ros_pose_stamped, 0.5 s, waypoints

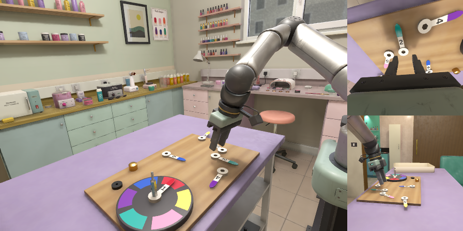R 174 -358 68, -1 -30 -95, 99 -12 2, 36. Camera 673 -68 351, -69 -66 -30, -68 73 -6
pose: {position: {x: 0.1738, y: -0.3581, z: 0.0683}, orientation: {x: 0.741, y: 0.654, z: -0.108, w: 0.111}}
gripper: {position: 0.0361}

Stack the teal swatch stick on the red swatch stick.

pose: {position: {x: 0.1680, y: -0.3668, z: 0.0283}, orientation: {x: 0.709, y: 0.687, z: -0.115, w: 0.110}}
